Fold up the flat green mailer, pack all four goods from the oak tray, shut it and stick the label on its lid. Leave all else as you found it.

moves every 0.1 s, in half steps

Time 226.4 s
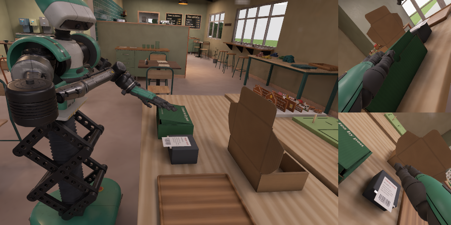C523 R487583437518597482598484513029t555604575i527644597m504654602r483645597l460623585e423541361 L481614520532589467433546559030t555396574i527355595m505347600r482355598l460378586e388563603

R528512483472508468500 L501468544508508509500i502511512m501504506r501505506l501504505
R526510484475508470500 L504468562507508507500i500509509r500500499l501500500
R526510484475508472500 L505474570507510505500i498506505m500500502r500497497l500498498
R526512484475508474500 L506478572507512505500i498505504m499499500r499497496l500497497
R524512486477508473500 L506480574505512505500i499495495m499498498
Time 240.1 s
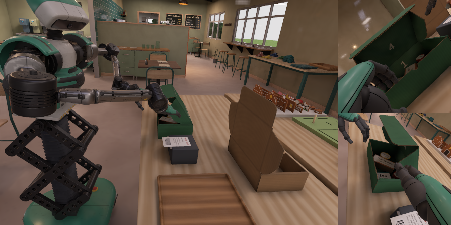C523 R494592440485597520549489586029t555604574i527643597m504653602r483645598l460622585e421537365 L474603520549586489415550518049t515485624i521421625m504421625r488420622l472418609e401539603

hold
hold
hold
hold
hold
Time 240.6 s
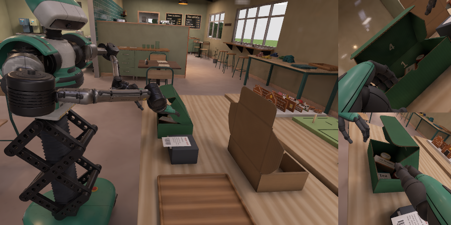C523 R494592440485597520549489586029t555604574i527643597m504653602r483645598l460622585e421537365 L473603520549586489415550518049t515485624i521421625m504421625r488420622l472418609e401539603

hold
L499494496498502498500
L504488487493504495500
L506480477487508492500
L507472466482510489500
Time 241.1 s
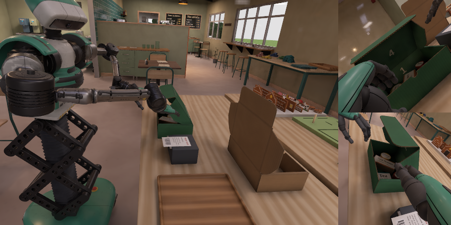C523 R493592440485597520549489586029t555604574i527643597m504653602r483645598l460622585e421537365 L474599516552583482418555518049t515485624i521421625m504421625r488420622l472418609e401539603

L505462459477514485500
L502456451475520484500e494514501
L497450446471526483500e490516502
L488448441469530483500e492514501
L480446438471534484500e492514501
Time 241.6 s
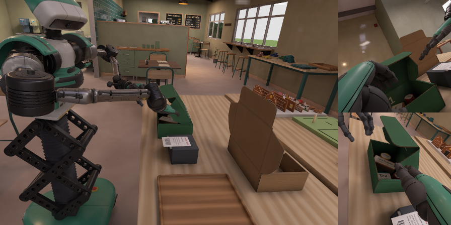C523 R493592440485597520549489586029t555604574i527643597m504653602r483645598l460622585e421537365 L473586501556567452431570519049t515485624i521421625m504421625r488420622l472418609e400542603

L472450440474538488500e490516502
L464458443478540489500e490518502
L457468448483542493500e492516499
L452480455489542498500e490516500
L452496465498540502500e488516502
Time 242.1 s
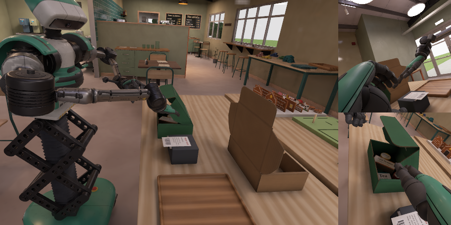C523 R493592440485597520549489586029t555604574i527643597m504653602r483645598l460622585e421537365 L462578487536556425444577531049t515485624i521421625m504421625r488420622l472418609e398546603

L453512475507536505500e486516502
L462528488515530508500e486516500
L474538500522522509500e486514500
L488550512528512512500e486514500
L502554524532502511500
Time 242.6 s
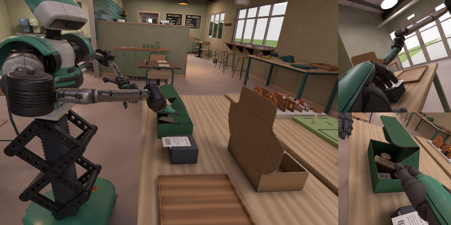C523 R493592440485597520549489586029t555604574i527643597m504653602r483645598l460622585e421537365 L454588487517571432447565555049t515485624i521421625m504421625r488420622l472418609e394550604

L514554534534494511500e486512500
L526552546534484509500e486508502
L540544556531476505500e486504502
L545538562529472503500e486506502
L549528565524468500500e486506502
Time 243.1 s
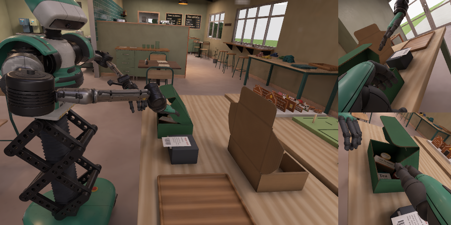C523 R493592440485597520549489586029t555604574i527643597m504653602r483645598l460622585e421537365 L463601501521588458433545559049t515485624i521421625m504421625r488420622l472418609e390553604

L549520565520464499500e486506502
L547510563517464495500
L544502558513468494500
L537498551511472492500
L531494543507476493500
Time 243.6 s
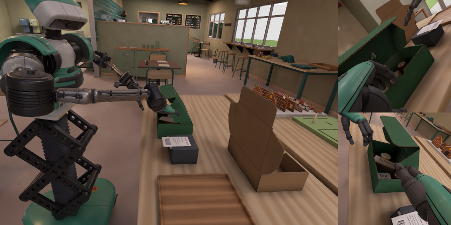C523 R493592440485597520549489586029t555604574i527643597m504653602r483645598l460622585e421537365 L475603517535591477420542543049t515485624i521421625m504421625r488420622l472418609e387554604

L524494535505480493500
L516496524503486493500
L508496513
L503498506502498498500
hold
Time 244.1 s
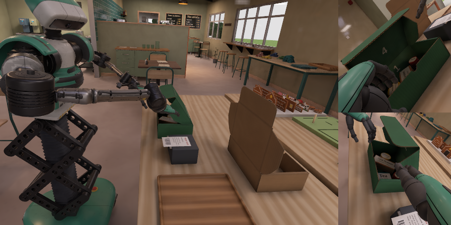C523 R493592440485597520549489586029t555604574i527643597m504653602r483645598l460622585e421537365 L479602522540590482418544537049t515485624i521421625m504421625r488420622l472418609e386554605

L500500498
hold
L502500498500498500500
L513508492500484500500
L526514486500468498500
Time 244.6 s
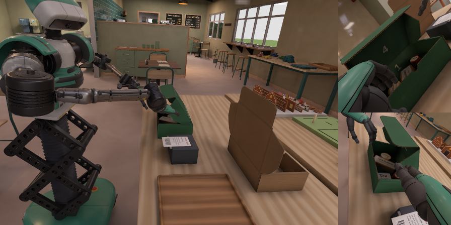C523 R493592440485597520549489586029t555604574i527643597m504653602r483645598l460622585e421537365 L480603521542590485416544530049t515485624i521421625m504421625r488420622l472418609e387557603

L534518482499460496500
L534520482499460496500
L524528484501468506500
L510538488503476518500
L501540494502484524500e530522473
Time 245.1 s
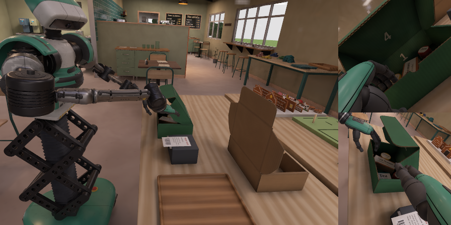C523 R493592440485597520549489586029t555604574i527643597m504653602r483645598l460622585e421537365 L486610518538592498408538505049t515485624i521421625m504421625r488420622l472418609e395575592

L497536494502490524500
L495530497501494520500
L496528499500498514500
L496526499500500510500
L498522500
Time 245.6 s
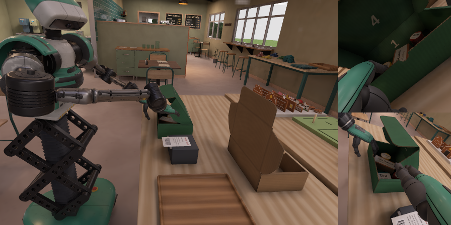C523 R493592440485597520549489586029t555604574i527643597m504653602r483645598l460622585e421537365 L485618517525597499403525502049t515485624i521421625m504421625r488420622l472418609e399577588

L498514500500500502500
L498508500
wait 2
L506506499500500500500
L512504498500500498500
L516502497501500496500
